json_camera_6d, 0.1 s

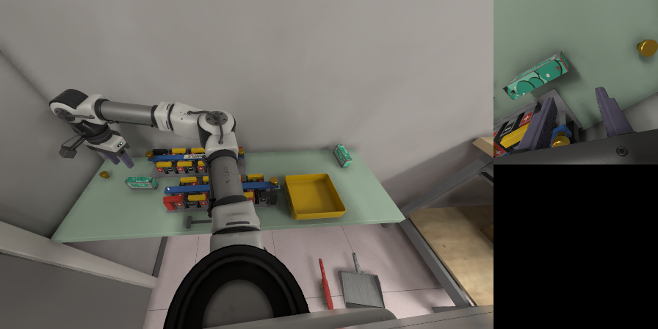R -443 -7 588, -5 62 78, -97 -23 12, 48. Base. Head -6 48. Camera 543, 0 -66 -75
{"arm": {"position": [-0.443, -0.007, 0.588], "rotation": [-0.257, 0.750, -0.609, -0.965, -0.230, 0.124], "gripper": 0.048}, "base": [0.000, 0.000, 0.000], "head": [-0.108, 0.845]}

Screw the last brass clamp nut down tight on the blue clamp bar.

{"arm": {"position": [-0.478, -0.009, 0.592], "rotation": [0.024, 0.786, -0.617, -0.998, -0.012, -0.054], "gripper": 0.048}, "base": [0.000, 0.000, 0.000], "head": [-0.108, 0.845]}
